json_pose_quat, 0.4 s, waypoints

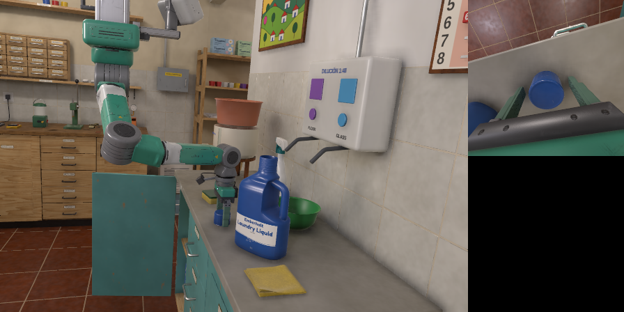R 381 -246 859, 0 0 -100, 2 100 0, 86. Base. Camera 78 -1353 1311, 28 94 -20, 96 -27 8
{"arm": {"position": [0.381, -0.246, 0.859], "rotation": [0.000, -0.009, -1.000, 0.002], "gripper": 0.086}, "base": [0.000, 0.000, 0.000]}

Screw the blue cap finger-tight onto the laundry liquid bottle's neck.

{"arm": {"gripper": 0.017}}
